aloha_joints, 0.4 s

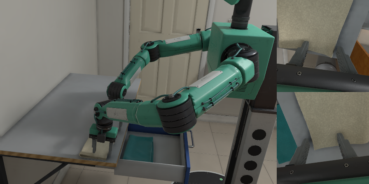R joints 78 -5 -104 65 78 -72 -16, 604 137 828, 9 0 -100, 100 0 9, 59. L joints 76 53 -100 93 76 -66 -46, 608 339 830, 8 0 -100, -100 0 -8, 59. Torso joints 678. Base. Camera 369 1217 1523, 10 -91 -41, -99 -13 4
[1.325, 0.921, -1.739, 1.619, 1.334, -1.156, -0.808, 0.54, 1.353, -0.087, -1.817, 1.137, 1.370, -1.252, -0.273, 0.53, 0.678, 0.000, 0.000, 0.000]

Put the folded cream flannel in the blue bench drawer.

[1.308, 0.909, -1.755, 1.598, 1.324, -1.125, -0.808, 0.54, 1.333, -0.098, -1.832, 1.109, 1.361, -1.228, -0.281, 0.53, 0.678, 0.000, 0.000, 0.000]
